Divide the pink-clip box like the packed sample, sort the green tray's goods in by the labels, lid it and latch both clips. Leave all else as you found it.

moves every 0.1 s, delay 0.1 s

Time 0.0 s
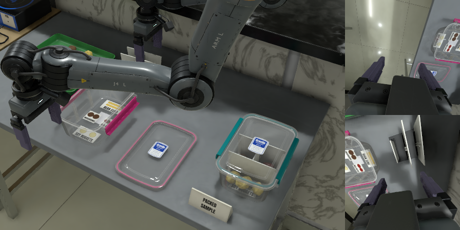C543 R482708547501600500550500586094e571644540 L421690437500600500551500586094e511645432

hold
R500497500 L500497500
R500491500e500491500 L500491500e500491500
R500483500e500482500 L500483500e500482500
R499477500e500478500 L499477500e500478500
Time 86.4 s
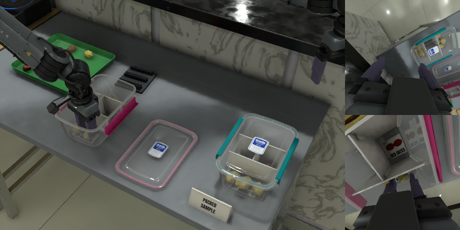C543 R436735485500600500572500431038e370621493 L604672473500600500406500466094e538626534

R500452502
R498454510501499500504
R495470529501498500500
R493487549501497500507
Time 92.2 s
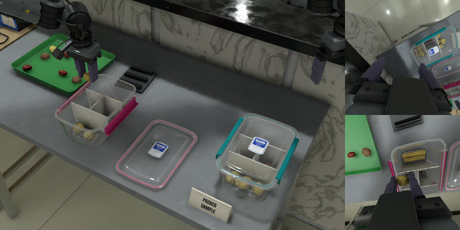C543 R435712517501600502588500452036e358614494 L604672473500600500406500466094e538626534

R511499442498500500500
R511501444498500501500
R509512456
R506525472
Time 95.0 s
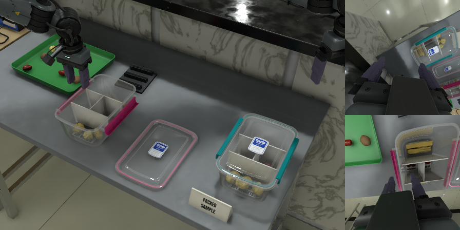C543 R426714518500600500590500457044e354611493 L604672473500600500406500466094e538626534

R473502554500496500500
R473502555500495500503
R473503555500493500500
R473504555500492500500
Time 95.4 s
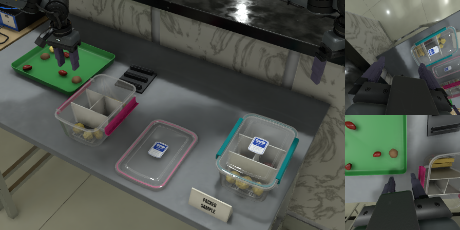C543 R413715542500600500593500464044e355613495 L604672473500600500406500466094e538626534

R473504555500491500500
R473505554500490500500
R473505554500490500500
R473505554500489500500e505502540
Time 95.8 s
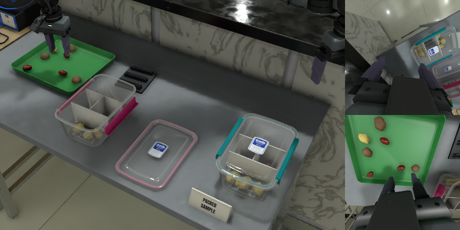C543 R401718566500600500597500477047e359617505 L604672473500600500406500466094e538626534

R474506555500488500500e501497548
R473507554500488500500e505496548
R475511550500489500500
R479516542500490500500
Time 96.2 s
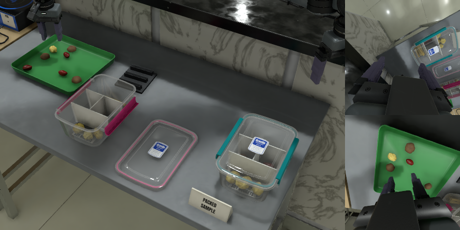C543 R389721590501600500600499495047e361616524 L604672473500600500406500466094e538626534

R487519526501494501500
R494518510501498501500
R498512501
hold
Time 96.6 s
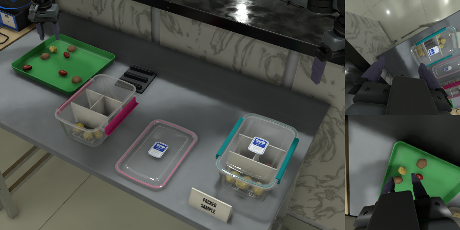C543 R385728599500600500600500503047e368616537 L604672473500600500406500466094e538626534

hold
hold
hold
hold
R499507499500499500497
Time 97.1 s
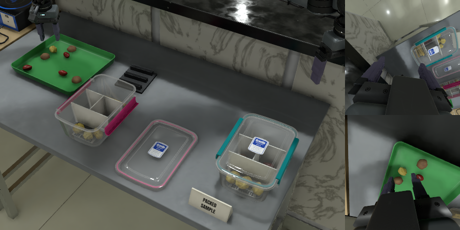C543 R385729600500600500600500502047e368616537 L604672473500600500406500466094e538626534

R499515500
R501521501500500500500
R501524501
R500522500
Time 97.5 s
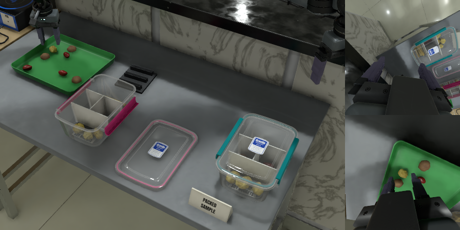C543 R384734599500600500600500503047e373617541 L604672473500600500406500466094e538626534

R500516500500500500497
R500508500
R500503501500500500497
hold
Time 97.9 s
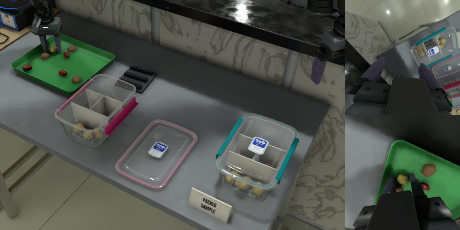C543 R385741600500600500600500503041e380617547 L604672473500600500406500466094e538626534

R500500500500500500497
hold
R500500499500500501497
hold
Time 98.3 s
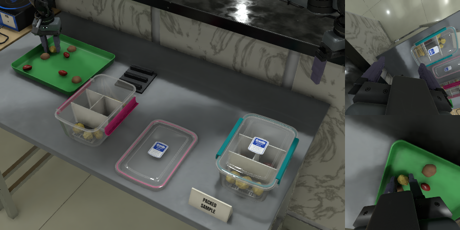C543 R384742599500600500600500503035e381616547 L604672473500600500406500466094e538626534

R500500500500500500497
hold
R500500500500500500497
hold
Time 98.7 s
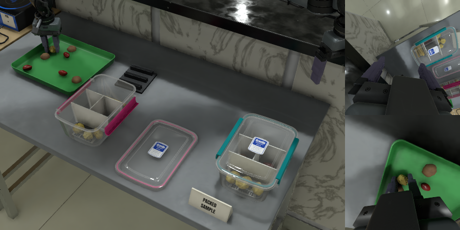C543 R384742599500600500600500503030e380617547 L604672473500600500406500466094e538626534

hold
hold
R500492500
R500482500
